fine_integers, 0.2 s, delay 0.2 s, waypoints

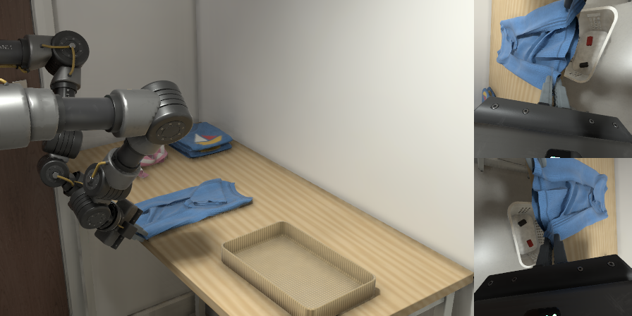R 472 -73 16, 68 25 -69, 71 1 71, 6. L 474 59 16, 69 -23 -69, -71 -1 -71, 5. Base. Camera -144 -1405 867, 51 76 -41, 83 -56 0
47181,-7345,1570,17176,19314,9857,565,47427,5935,1623,-17383,19057,-9707,514,0,0,0

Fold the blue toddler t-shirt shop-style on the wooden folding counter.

47233,-7347,1530,17232,19223,9820,0,47410,5908,1543,-17376,19059,-9710,0,-62,0,-4
